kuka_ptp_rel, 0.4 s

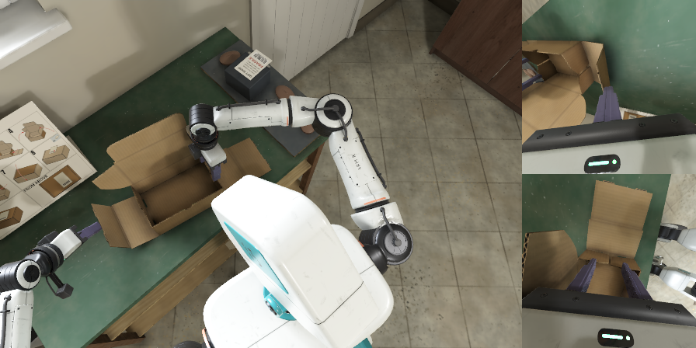R joints 103 13 -98 79 104 -84 -29, 497 -14 90, 1 6 -100, -100 -6 -2, 62. L joints 104 85 -102 107 109 -58 25, 488 343 104, 43 -44 -79, -1 87 -49, 0. Torso joints 205. Base. Camera 52 79 1052, 33 -21 -92, -51 -86 1

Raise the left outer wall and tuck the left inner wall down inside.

R: GRIP(59.9)
L: PTP_REL {A1 -0.12, A2 0.19, A3 0.17, A4 0.57, A5 -0.14, A6 0.52, A7 0.10}
L: GRIP(52.2)
